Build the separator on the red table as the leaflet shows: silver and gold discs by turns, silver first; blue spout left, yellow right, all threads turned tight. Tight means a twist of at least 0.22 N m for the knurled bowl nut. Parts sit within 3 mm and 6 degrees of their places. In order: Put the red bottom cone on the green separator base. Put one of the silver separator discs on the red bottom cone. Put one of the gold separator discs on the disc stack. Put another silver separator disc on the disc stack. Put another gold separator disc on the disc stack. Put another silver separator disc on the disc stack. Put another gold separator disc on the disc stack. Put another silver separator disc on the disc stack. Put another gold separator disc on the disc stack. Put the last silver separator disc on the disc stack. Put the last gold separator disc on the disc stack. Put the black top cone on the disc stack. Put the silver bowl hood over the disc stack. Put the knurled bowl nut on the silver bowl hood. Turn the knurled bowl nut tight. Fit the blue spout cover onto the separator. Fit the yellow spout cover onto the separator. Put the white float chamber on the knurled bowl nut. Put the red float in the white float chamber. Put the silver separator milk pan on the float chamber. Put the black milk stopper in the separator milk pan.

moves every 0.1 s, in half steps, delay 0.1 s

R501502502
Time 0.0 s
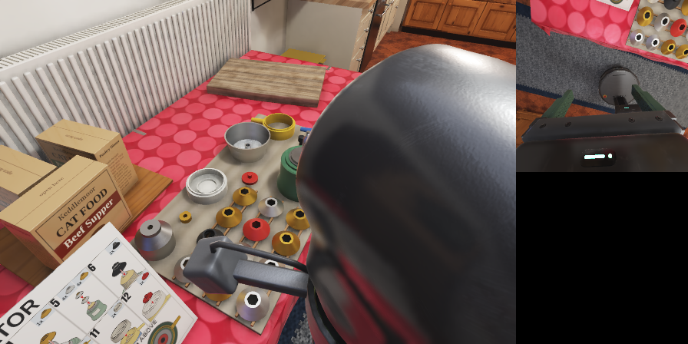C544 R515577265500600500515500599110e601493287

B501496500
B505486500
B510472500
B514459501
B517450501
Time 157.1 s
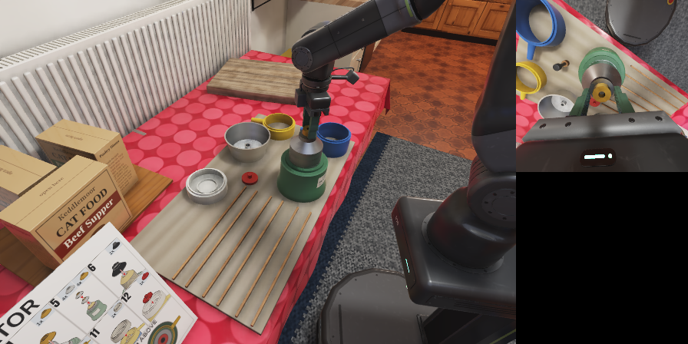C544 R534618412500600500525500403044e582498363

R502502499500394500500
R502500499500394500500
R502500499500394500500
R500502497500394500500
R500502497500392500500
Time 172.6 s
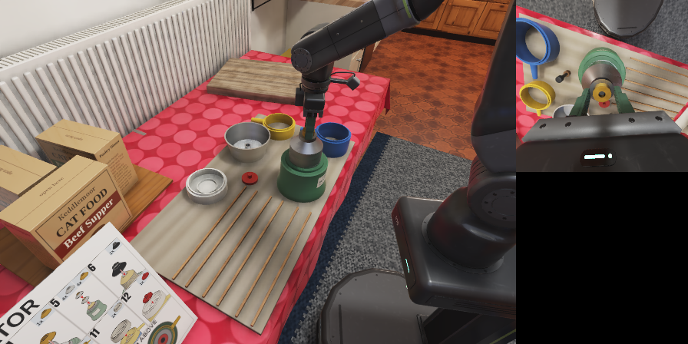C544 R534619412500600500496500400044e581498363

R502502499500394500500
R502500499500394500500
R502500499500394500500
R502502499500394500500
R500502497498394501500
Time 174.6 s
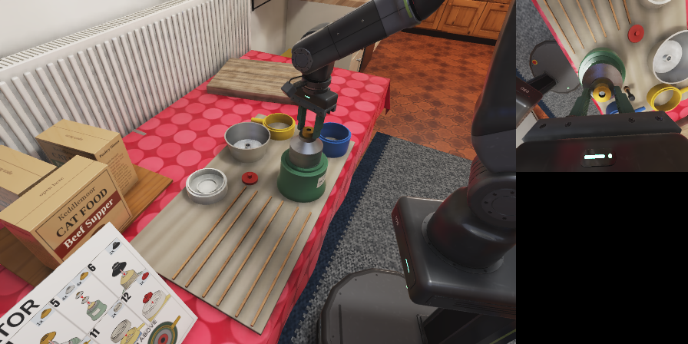C544 R534619412500600500427500568044e581498363

R502502499500394500500
R502500499500394500500
R502502499500392500500
R502502499501392502500
R502502499501398502500
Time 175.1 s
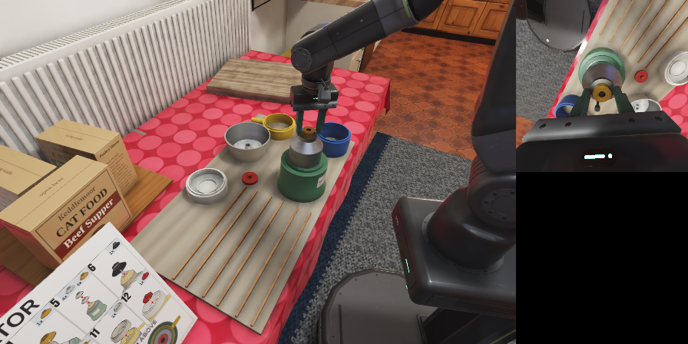C544 R534619412500600500403500475044e581498363

R500500497500434500500
R500500497500476500500
hold
R502502499500500500477
hold
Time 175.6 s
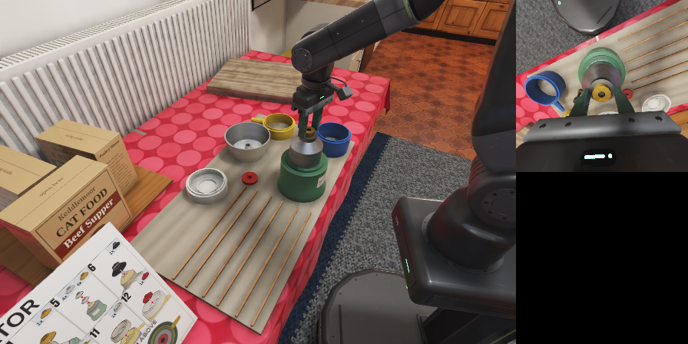C544 R534619411500600500427500431044e581498363

hold
hold
R502500499500506500500
R502500499500540500500
R502500499500580500500
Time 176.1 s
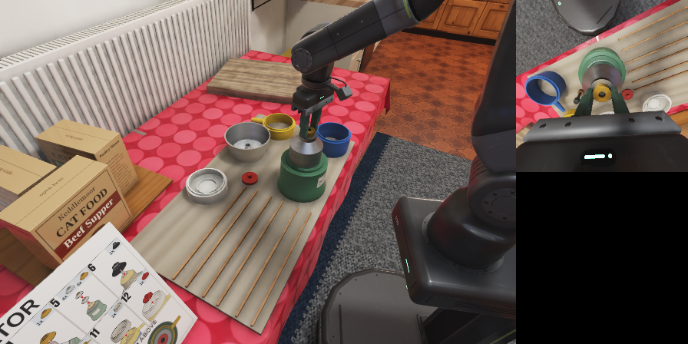C544 R534619412500600500426500432032e581498363

R502500499500600500500
R502500499500604500500
R502500499500606500500
R502500499500606500500
R502500499500606500500
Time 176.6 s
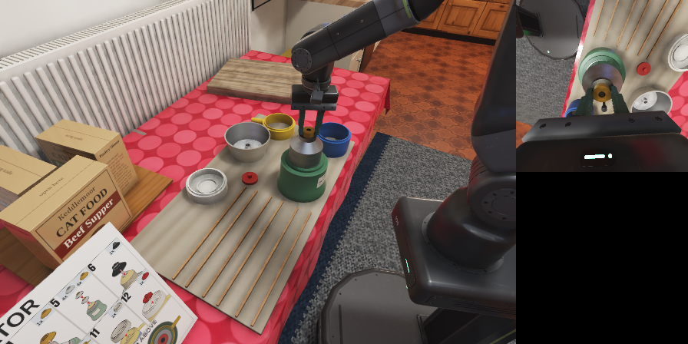C544 R534619412500600500401500514032e581498363

R502500499500606500500
R502500499500604500500
R502500499500604500500
R502500499500606500500
R502500499500606500500
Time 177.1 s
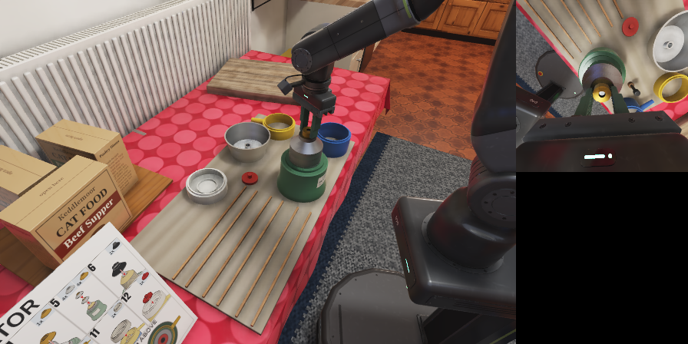C544 R534619412500600500457500590032e581498363

R502500499500606500500
R502500499500604500500
R502500499500604500500
R502500499500604500500
R502500499500592500500
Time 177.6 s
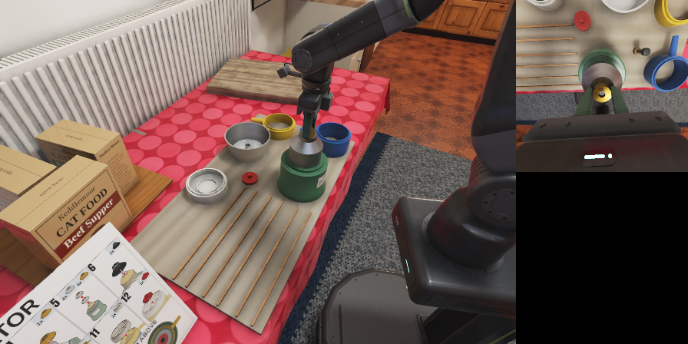C544 R534619412500600500552500585032e581498363

R502500499500574500500
R502498499500558500500
R502498499500546500500
R502498499500536500500
R502498499500530500500
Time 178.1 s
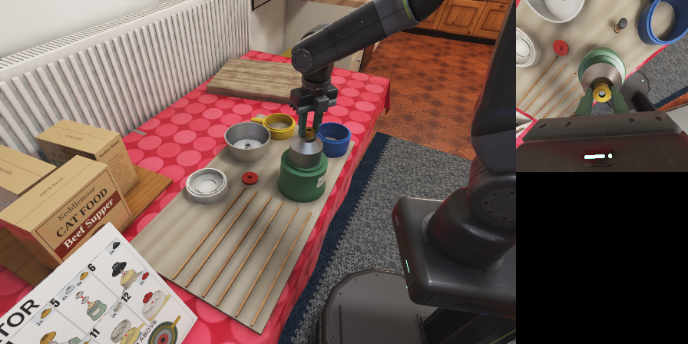C544 R534619412500600500593500536032e581498363

R502500499500520500500
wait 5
R502502496
hold
hold
R502502496500514500500
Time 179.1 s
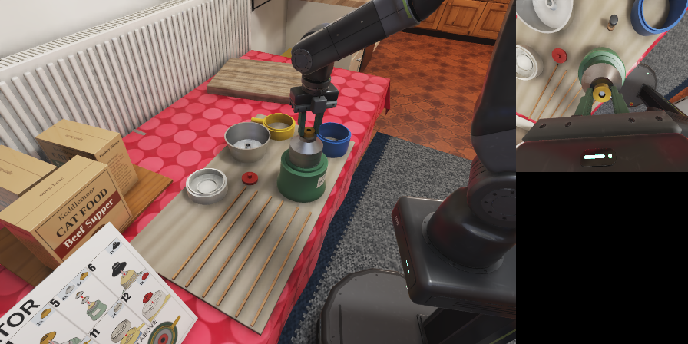C544 R534619412500600500597500523032e581498363

R503502497500528500500
R502502499500530500500
R502502499500526500500
R502502499500522500500
R502502499500516500500
